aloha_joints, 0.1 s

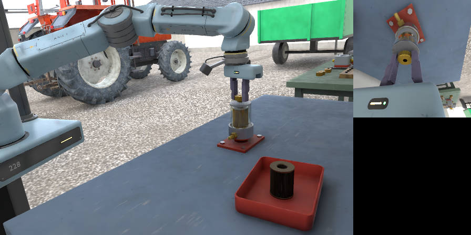R joints 138 -71 123 45 23 99 -83, 690 295 141, -1 0 -100, -84 54 1, 28. Torso joints 584. Base. Camera 850 -453 324, -41 86 -30, 91 40 -9
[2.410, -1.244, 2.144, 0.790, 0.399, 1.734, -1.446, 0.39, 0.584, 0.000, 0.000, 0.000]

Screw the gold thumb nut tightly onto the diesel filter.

[2.415, -1.293, 2.038, 0.721, 0.464, 1.812, -1.036, 0.00, 0.584, 0.000, 0.000, 0.000]
